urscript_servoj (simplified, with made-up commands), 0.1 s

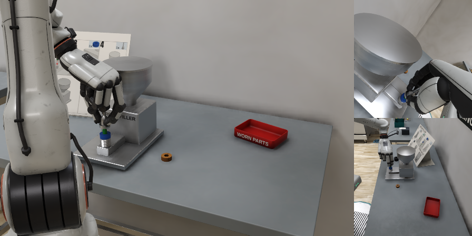R joints -55 12 106 -63 100 97, 423 291 126, 0 -1 -100, 44 -90 0, 10, tips 21 52 176, 34 83 177, 8 82 178, -15 61 79, -31 60 72. Torso joints 465. Base. Camera -225 -498 566, 71 58 -40, 64 -77 1
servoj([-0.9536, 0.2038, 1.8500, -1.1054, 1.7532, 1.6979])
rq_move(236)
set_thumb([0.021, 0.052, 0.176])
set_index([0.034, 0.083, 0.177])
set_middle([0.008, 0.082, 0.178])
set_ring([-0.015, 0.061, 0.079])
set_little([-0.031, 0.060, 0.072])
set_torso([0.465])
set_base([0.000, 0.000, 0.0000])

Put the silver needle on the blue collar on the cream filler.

servoj([-0.9543, 0.2071, 1.8545, -1.1026, 1.7459, 1.7058])
rq_move(255)
set_thumb([0.021, 0.060, 0.173])
set_index([0.033, 0.080, 0.176])
set_middle([0.008, 0.078, 0.176])
set_ring([-0.014, 0.061, 0.079])
set_base([0.000, 0.000, 0.0001])
